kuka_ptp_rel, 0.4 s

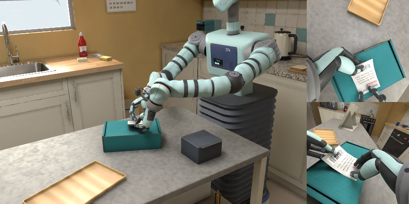R joints 60 12 -37 77 34 -86 117, 640 25 94, 26 48 -84, 88 -47 0, 18, tips 13 24 104, 18 54 105, 3 55 105. L joints 77 30 -51 47 100 -80 133, 691 93 100, 14 -83 -54, -28 -55 79, 0, tips 13 -33 104, 19 -41 105, 4 -42 105. Torso joints 240. Base. Camera 1227 1063 605, -51 -79 -34, -84 55 -3

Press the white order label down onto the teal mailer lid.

R: PTP_REL {A1 -0.10, A2 -0.09, A3 -0.22, A4 -0.65, A5 -0.44, A6 0.87, A7 -0.21}
R: GRIP(17.2)
L: PTP_REL {A1 0.06, A2 -0.12, A3 0.02, A4 -0.30, A5 0.03, A6 0.01, A7 -0.18}
L: SET_thumb({thumb_x -0.7, thumb_y 14.0, thumb_z 5.1})
L: SET_index({index_x 1.4, index_y -9.8, index_z 3.3})
L: SET_middle({middle_x -0.1, middle_y -5.2, middle_z 1.8})
